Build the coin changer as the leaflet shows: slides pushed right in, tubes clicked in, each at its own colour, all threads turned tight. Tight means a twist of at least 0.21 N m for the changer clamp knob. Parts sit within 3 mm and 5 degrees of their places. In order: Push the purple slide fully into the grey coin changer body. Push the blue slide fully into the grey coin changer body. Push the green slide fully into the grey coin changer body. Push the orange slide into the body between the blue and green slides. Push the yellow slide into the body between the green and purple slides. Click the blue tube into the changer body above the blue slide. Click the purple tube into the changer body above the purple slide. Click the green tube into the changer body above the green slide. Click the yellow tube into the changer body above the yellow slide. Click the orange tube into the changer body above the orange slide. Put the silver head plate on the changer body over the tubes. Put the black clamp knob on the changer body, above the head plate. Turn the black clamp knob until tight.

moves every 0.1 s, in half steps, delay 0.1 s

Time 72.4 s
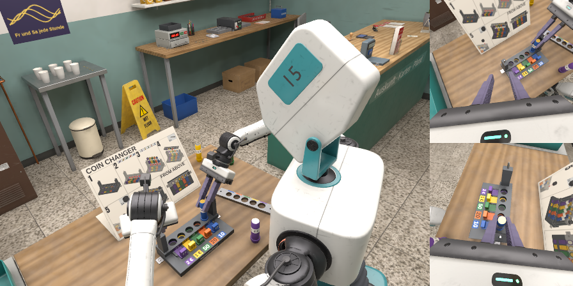C532 R476693450457580458430500572023e570638516 L446660396482584552595500533044e464639295

hold
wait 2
R500498500
R500494500
hold
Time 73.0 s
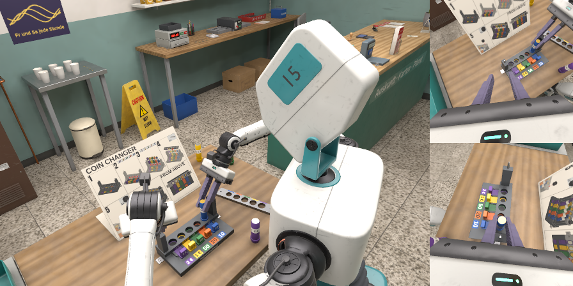C532 R476693450457580458430500571023e570638516 L446660396482584552595500533044e464639295

hold
hold
R500498500500500500500
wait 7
R500500500500500500510
R500500500500500500508
hold
hold
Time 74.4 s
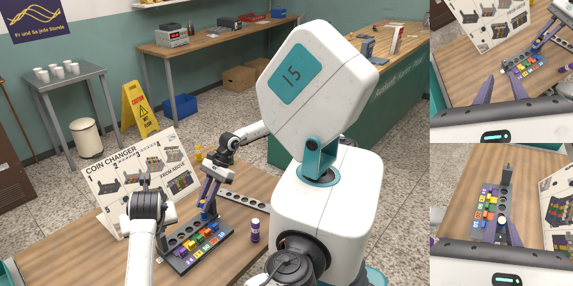C532 R476693450457580458430500571023e570638516 L446660396482584552595500533044e464639295

hold
hold
R502498500 L502502502500502500503
R502488500502500498500 L512508510500508500500
R500472502 L525516522498516498505
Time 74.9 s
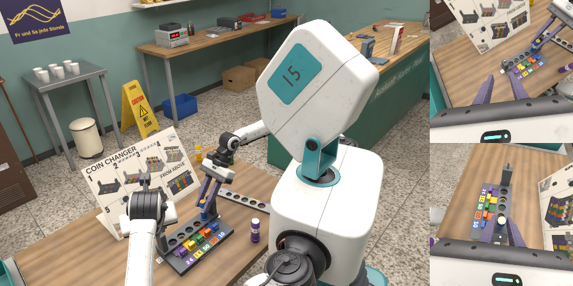C532 R476693450457579458430500571031e570638516 L446660396483584552595500532044e464639295

R501454504502502498500 L544528536496528499500
R506442509502506500508 L564536549494540499508
R519434523502516498500 L580540554494548499500
R530428537501524496512 L588542554496552499500
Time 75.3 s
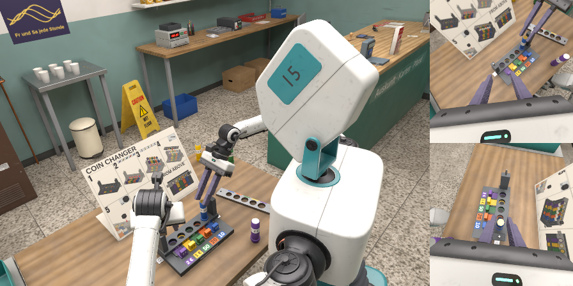C532 R476684451457581460432500573031e570634516 L456666403494585552599500512052e461642302

R537426542503532495500 L593540551498552498500
R537428544503536495510 L597536547500552498505
R535438544503532495500 L598534542502554498500
R532448539503526495500 L599530538502554498500
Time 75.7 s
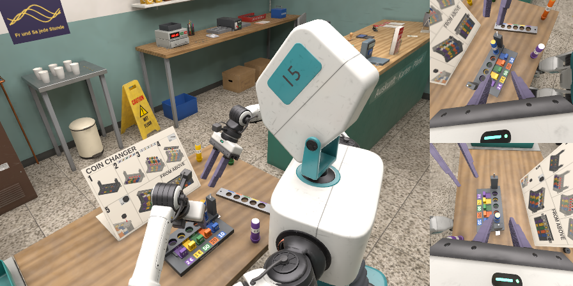C532 R484665461450583474453500588045e581624518 L479675416518587547594499467057e455649319

R522464528501518496500e520476498 L602528533502552498500
R513480516502510498500 L603524529504550497500
R507492507 L600520524506550497500
L596520520507546497500
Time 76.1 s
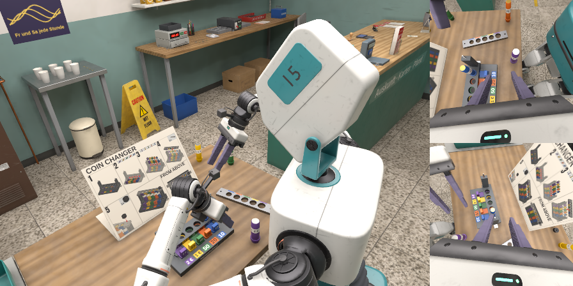C532 R488659467449584481464499593045e585621518 L499681423534586539577498436057e455654331

R500502500500500500500 L583526519506536497500
L564530516504524497500
L539528513502512498500
L520524508502504498500
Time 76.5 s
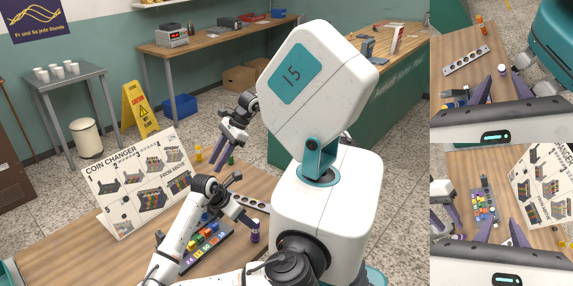C532 R489659467449584481464499593045e585621518 L517686427546583531556500417057e456659344

L507512505
L502504502
hold
hold
